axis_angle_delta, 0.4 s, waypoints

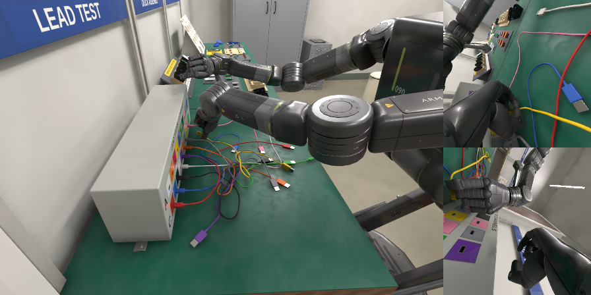R 680 -245 200, 91 42 -6, -38 87 32, 10, tips 17 29 107, 18 65 108, 6 44 74, -10 41 66, -22 39 59. L 613 -161 16, 39 -6 -92, 15 99 0, 0, tips 17 -39 108, 19 -52 109, 7 -44 64, -10 -42 57, -22 -41 52. Base. Camera 569 512 431, -2 -83 -56, -100 4 -2

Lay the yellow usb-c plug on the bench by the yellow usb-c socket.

right position: 0.0 0.0 0.0; thumb: 0.0 0.0 0.0; index: 0.0 0.0 -0.1; middle: 0.0 0.0 0.0; ring: 0.0 0.0 0.0; little: 0.0 0.0 0.0
left position: 0.1 0.3 -0.8; rotation: 0.14 0.51 -0.85 5.0; thumb: 0.1 -0.6 -0.3; index: 0.1 0.5 -0.3; middle: 0.0 0.0 0.3; ring: 0.0 0.0 0.2; little: 0.1 0.1 0.2
